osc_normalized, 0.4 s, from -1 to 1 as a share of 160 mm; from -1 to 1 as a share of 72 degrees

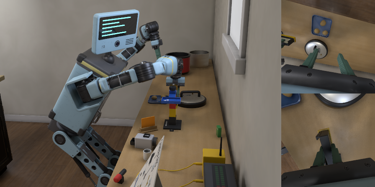R 536 33 117, 0 -2 -100, 100 1 0, 19. L 402 323 300, 21 -1 -98, -1 100 -1, 58. Base. Camera 655 -1819 792, -17 93 -33, 99 17 -3

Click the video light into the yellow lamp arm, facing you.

[0.004, -0.004, 0.044, 0.014, -0.001, 0.001, 0.83, 0.000, 0.000, 0.000, 0.000, 0.000, 0.000, -0.06, 0.000, 0.000, 0.000]
